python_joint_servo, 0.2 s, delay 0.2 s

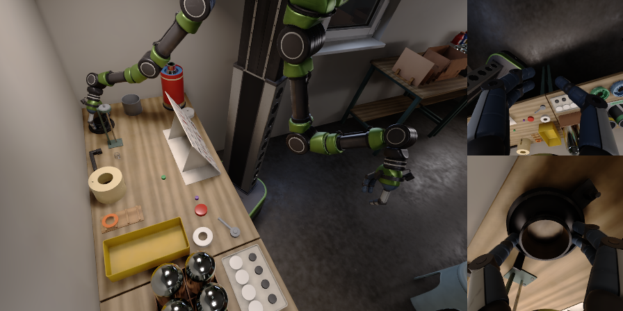R joints 61 31 40 43 -69 85, 405 -668 37, 0 0 -100, -95 -31 0, 84, tips 0 -51 146, 12 50 146, -12 50 147. L joints 87 15 119 31 -104 144, 164 665 343, 0 0 -100, 82 57 0, 32, tips 0 25 145, 12 -24 146, -12 -24 146. Torso joints 689. Base. Camera 888 500 1041, -58 -33 -74, -59 80 11
right.servo_j([1.073, 0.536, 0.699, 0.750, -1.205, 1.481])
right.gripper.move(0.084)
right.move_thumb(0.000, -0.051, 0.146)
right.move_index(0.012, 0.050, 0.146)
right.move_middle(-0.012, 0.050, 0.147)
left.servo_j([1.510, 0.254, 2.076, 0.548, -1.814, 2.515])
left.gripper.move(0.032)
left.move_thumb(0.000, 0.025, 0.145)
left.move_index(0.012, -0.024, 0.146)
left.move_middle(-0.012, -0.024, 0.146)
torso.move(0.689)
base.move(0.000, 0.000, 0.000)

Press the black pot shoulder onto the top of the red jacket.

right.servo_j([1.072, 0.537, 0.697, 0.750, -1.203, 1.480])
right.gripper.move(0.075)
right.move_thumb(0.000, -0.047, 0.146)
right.move_index(0.012, 0.045, 0.146)
right.move_middle(-0.012, 0.045, 0.147)
left.servo_j([1.510, 0.253, 2.075, 0.547, -1.813, 2.514])
